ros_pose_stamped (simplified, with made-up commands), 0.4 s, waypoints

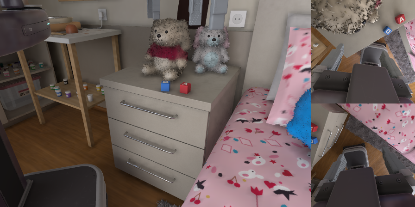R 536 -217 931, 0 0 -100, 0 -100 0, 94. L 528 258 922, 0 0 -100, 0 -100 0, 94. Camera 323 -654 968, 20 87 -45, 97 -23 -2
right_pose: {position: {x: 0.5365, y: -0.2166, z: 0.9312}, orientation: {x: -1.000, y: 0.000, z: 0.000, w: 0.000}}
right_gripper: {position: 0.0940}
left_pose: {position: {x: 0.5280, y: 0.2579, z: 0.9220}, orientation: {x: 1.000, y: 0.000, z: 0.000, w: 0.000}}
left_gripper: {position: 0.0940}

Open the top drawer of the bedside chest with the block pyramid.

right_pose: {position: {x: 0.5325, y: -0.2088, z: 0.9243}, orientation: {x: -1.000, y: 0.009, z: -0.009, w: -0.001}}
right_gripper: {position: 0.0452}
left_pose: {position: {x: 0.5293, y: 0.2504, z: 0.9190}, orientation: {x: 1.000, y: 0.009, z: 0.003, w: -0.001}}
left_gripper: {position: 0.0600}
